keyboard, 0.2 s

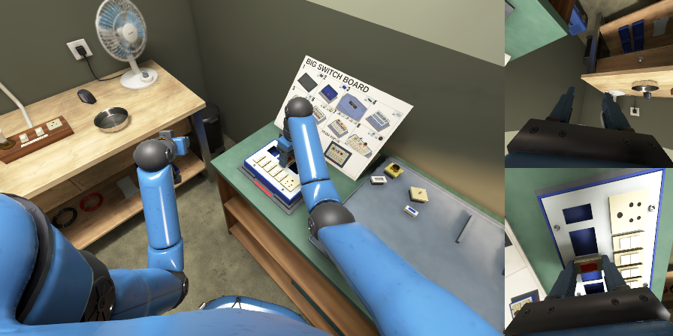R 130 639 517, -1 100 1, -74 0 -67, 47. L -242 534 504, -7 62 78, -100 0 -9, 50. Base. Camera 703, 0 80 60, 100 0 0

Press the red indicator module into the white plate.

R> x10
